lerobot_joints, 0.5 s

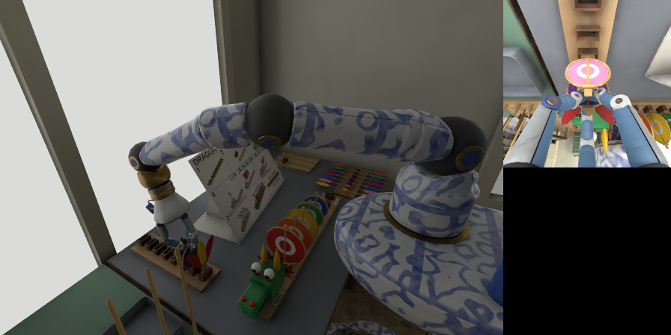R joints -37 74 -36 50 41 87 127, 543 250 102, -37 0 -93, -46 -87 19, 2, tips 0 -7 146, 7 2 146, -11 7 147. Torso joints 574. Base. Camera 114 580 592, 50 -73 -46, -84 -54 -4
{"j1.pos": -37.4, "j2.pos": 74.3, "j3.pos": -35.6, "j4.pos": 49.7, "j5.pos": 41.1, "j6.pos": 86.7, "j7.pos": 127.2, "grip.pos": 2, "thumb_x.pos": 0.0, "thumb_y.pos": -7.5, "thumb_z.pos": 145.8, "index_x.pos": 6.9, "index_y.pos": 2.0, "index_z.pos": 145.7, "middle_x.pos": -11.3, "middle_y.pos": 6.6, "middle_z.pos": 147.4, "t1.pos": 573.8, "forward.pos": 0.0, "left.pos": 0.0, "turn_left.pos": 0.0}

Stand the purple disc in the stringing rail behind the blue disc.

{"j1.pos": -37.8, "j2.pos": 71.2, "j3.pos": -36.0, "j4.pos": 50.6, "j5.pos": 39.7, "j6.pos": 88.8, "j7.pos": 126.6, "grip.pos": 0, "thumb_x.pos": 0.0, "thumb_y.pos": -0.5, "thumb_z.pos": 142.4, "index_x.pos": -3.1, "index_y.pos": -1.9, "index_z.pos": 140.2, "middle_x.pos": 1.4, "middle_y.pos": -0.5, "middle_z.pos": 140.3, "t1.pos": 573.8, "forward.pos": 0.0, "left.pos": 0.0, "turn_left.pos": 0.0}
